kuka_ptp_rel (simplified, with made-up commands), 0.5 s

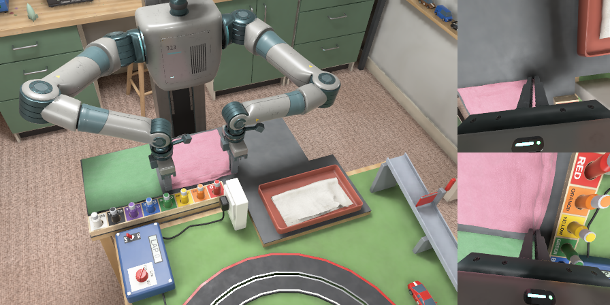R joints 109 40 -118 119 -85 70 -14, 520 -194 14, 0 0 -100, 100 -1 0, 6. L joints 85 24 -86 112 86 -94 -3, 522 46 14, 0 0 -100, 100 -1 0, 7. Torso joints 558. Camera 1376 -290 1130, -62 23 -75, 33 94 1

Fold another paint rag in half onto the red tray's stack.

R: PTP_REL {A1 -0.02, A2 0.22, A3 0.02, A4 0.06, A5 0.04, A6 -0.07, A7 -0.18}
R: GRIP(1.4)
L: PTP_REL {A1 -0.02, A2 0.15, A3 0.03, A4 0.06, A5 -0.15, A6 0.10, A7 -0.09}
L: GRIP(1.9)
